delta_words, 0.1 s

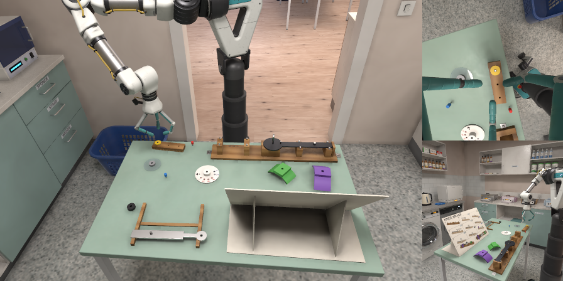R -284 801 1004, 0 100 1, 79 0 62, 47, tips 0 -30 167, 26 15 168, -26 15 168. Base. Camera 877, -4 64 77, 100 7 0

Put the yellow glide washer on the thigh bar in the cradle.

R left 19 down 43 away 15 cw 2 close 1t500500500i500500500m500500500 B500500500
